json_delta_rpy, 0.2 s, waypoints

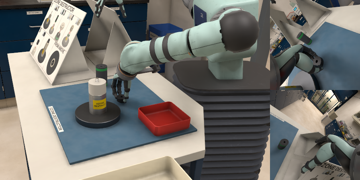R 469 31 1113, 0 0 -100, 100 0 0, 81, tips 13 -10 103, 18 89 104, 3 90 105. L 432 276 892, 0 0 -100, -47 88 0, 27, tips 13 -20 105, 18 -60 105, 3 -58 105. Base. Camera 456 1151 1341, -7 -90 -43, -100 6 3

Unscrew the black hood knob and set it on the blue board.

{"right": {"position": {"x": 0.3, "y": 0.0, "z": -0.2}, "rotation": {"roll": 0.1, "pitch": -0.1, "yaw": 0.0}}, "left": {"position": {"x": 0.1, "y": 0.4, "z": -5.5}, "grip": 0.14, "thumb": {"thumb_x": -0.1, "thumb_y": -10.3, "thumb_z": -2.0}, "index": {"index_x": -0.9, "index_y": 8.3, "index_z": -1.7}, "middle": {"middle_x": 0.9, "middle_y": 3.3, "middle_z": -1.2}}, "base": {"forward": 0.1, "left": 0.0, "turn_left": 0.0}}
